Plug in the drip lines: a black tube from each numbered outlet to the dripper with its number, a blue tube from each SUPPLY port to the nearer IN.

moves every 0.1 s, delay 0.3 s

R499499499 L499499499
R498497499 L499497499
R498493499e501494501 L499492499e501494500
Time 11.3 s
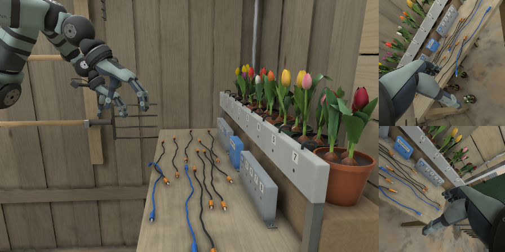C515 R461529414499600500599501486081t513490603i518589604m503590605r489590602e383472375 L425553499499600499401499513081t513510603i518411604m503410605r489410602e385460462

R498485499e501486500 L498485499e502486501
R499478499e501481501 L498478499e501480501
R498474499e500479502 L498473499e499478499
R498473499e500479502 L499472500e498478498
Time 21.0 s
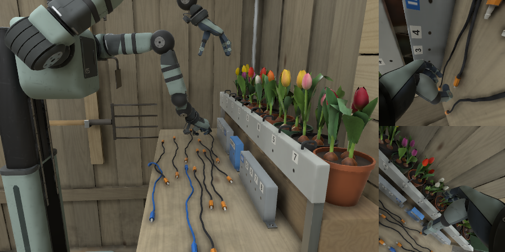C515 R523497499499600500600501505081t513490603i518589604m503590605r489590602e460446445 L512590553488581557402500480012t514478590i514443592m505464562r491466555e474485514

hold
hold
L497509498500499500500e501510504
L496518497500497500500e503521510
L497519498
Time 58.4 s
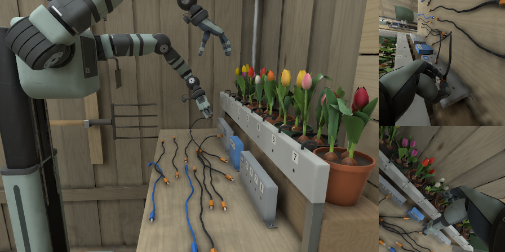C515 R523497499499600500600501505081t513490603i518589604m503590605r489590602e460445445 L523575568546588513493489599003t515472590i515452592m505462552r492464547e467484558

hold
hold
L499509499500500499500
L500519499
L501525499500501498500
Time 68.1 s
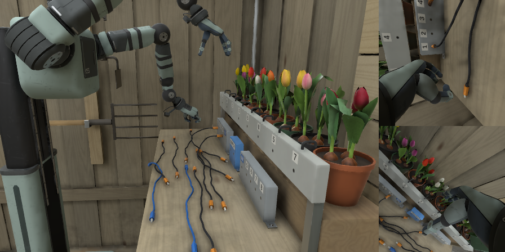C515 R523497499499600500600501505081t513490603i518589604m503590605r489590602e460445445 L503584589515582555404498529013t514478591i514443591m505463562r492466556e467475554

L497505506501492499500
L498501502501495500500
L499500501501498500500
L499499500
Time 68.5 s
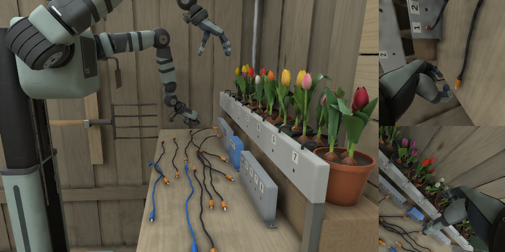C515 R523497499499600500600501505081t513490603i518589604m503590605r489590602e460445445 L502590595504581558400500507013t514478591i514443591m505463562r492466556e467479558

hold
hold
hold
hold
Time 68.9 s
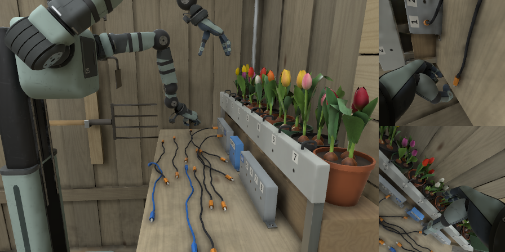C515 R523497499499600500600501505081t513490603i518589604m503590605r489590602e460445444 L502590596501581559400500502013t514478591i514443591m505463562r492466556e467480558

hold
L500499499
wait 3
L499508498500501500500
L498517498500502500500
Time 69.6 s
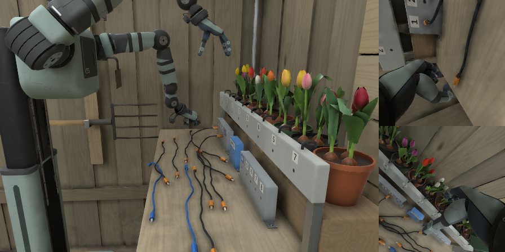C515 R523497499499600500600501505081t513490603i518589604m503590605r489590602e460445445 L502590596502581559400500502013t514478591i514443591m505463562r492466556e467480558

L498519498500502500500
L499515499t500499500i500502500
L499509499t501496500i501505500
L499504499
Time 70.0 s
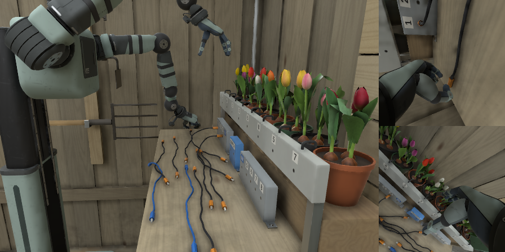C515 R523497499499600500600501505081t513490603i518589604m503590605r489590602e460445445 L501595596502581559400500504013t514478591i514443591m505463562r492466556e467484558

L499501499t500496500i500505500
Li500505500
Li500505500
Lt501498500i501505500
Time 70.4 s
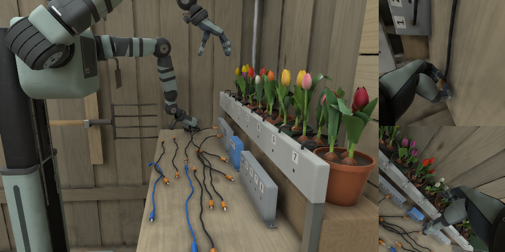C515 R523497499499600500600501505081t513490603i518589604m503590605r489590602e460445445 L502599596503581559400500504008t514476590i515447591m505463562r492466556e467489558

Lt501502500i500501500
Lt501497498i501504498m500500499r500500499
Lt501492496i501507496m500500497r500500497
Lt501489495i502510495
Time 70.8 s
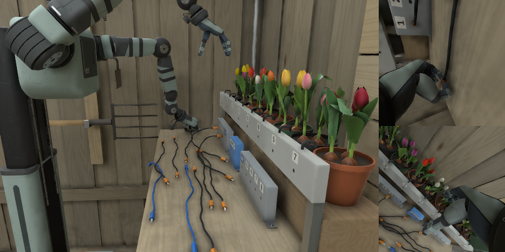C515 R523497499499600500600501505081t513490603i518589604m503590605r489590602e460445445 L502599596503581559400501505004t514474591i515451592m505463562r492466556e467489558

Lt501491496i502509495m500500497r500500498
Lt501490496i502511495m500500497r500500498
Lr500500498
Lm500500497r500500498
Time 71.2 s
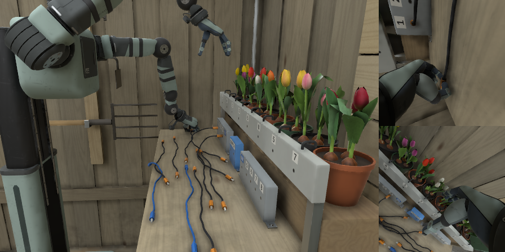C515 R523497499499600500600501505081t513490603i518589604m503590605r489590602e460445445 L502599596503581559400501505003t514473590i516451591m505463559r492466553e467489558

L498500499t502486493i503513492r500500498
L498496499t503479487i504520485m500500498r500500498
L497491499500501500500t504475483i506523481m500499498r500499498
L494486497500505500500t504476484i506522482r500499498
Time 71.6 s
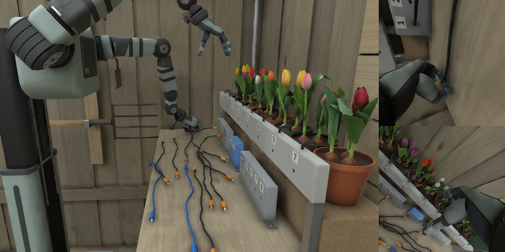C515 R523497499499600500600501505081t513490603i518589604m503590605r489590602e460445445 L502599596503581559400501505003t514473590i515452591m505463556r492466551e467489558

L489485494499510500500t503481489i504519486m500500498r500499498
L486483491499514500500t502485493i503516490m500500498r500499498
L485481490499516500500t502489495i503512493
L489480487498518500500t502487494i502514491r500499499
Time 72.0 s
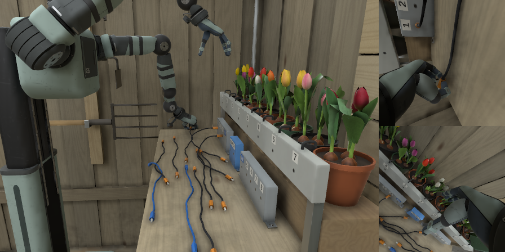C515 R523497499499600500600501505081t513490603i518589604m503590605r489590602e460445445 L500595595506581558400500510001t514471589i515453591m505462553r492465548e467486558

L495479484498518500500t503484492i504516489
L500478480498518501500t503482489i504518486m500500501
L503478478498518501500t504479488i505520484
L504479476498518501500t504480488
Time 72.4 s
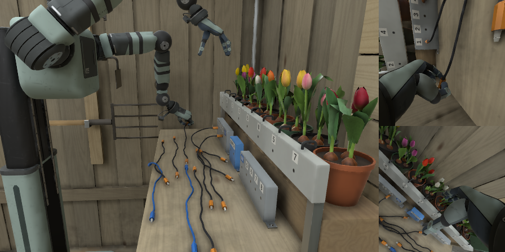C515 R523497499499600500600501505081t513490603i518589604m503590605r489590602e460445445 L496587591519582553406500533002t514471590i516452592m505462552r492464546e469482553

L505480476499519501500t503484492i504516489
L507483477499519500500t503485493m500500499
L509485477498518501500t502489495i503513492
L510489478498518501500e498492501
